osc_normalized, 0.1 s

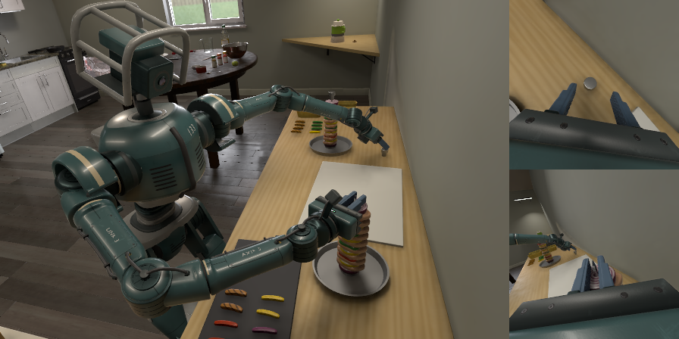R 546 170 237, 16 99 -2, 99 -16 0, 14. L 401 819 72, 37 59 -72, 85 -53 1, 63. Base. Camera 764 -464 704, -56 67 -50, 80 60 -9

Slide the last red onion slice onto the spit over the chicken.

[0.000, 0.000, 0.000, 0.000, 0.000, 0.000, 0.74, -0.015, 0.044, -0.018, 0.005, 0.000, 0.027, -0.15, 0.000, 0.000, 0.000]
